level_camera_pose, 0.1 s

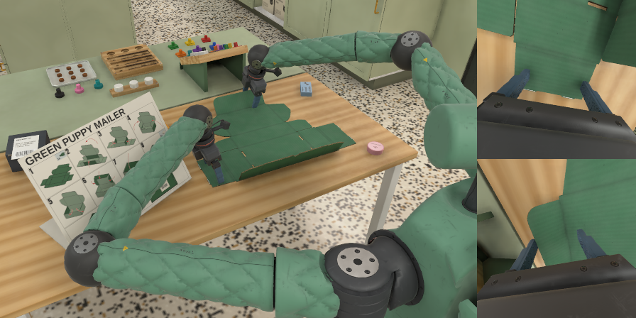R 50 863 1471, -14 95 29, 40 32 -86, 78. L -77 894 1063, 19 98 9, 44 0 -90, 100. Base. Camera 910, 0 62 78, 100 0 0
R512716618486595529540532414078 L481723516519598509544500410100 B500500500

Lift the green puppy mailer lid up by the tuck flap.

R513714614493598516543517411075 L481726516519598509545500411100
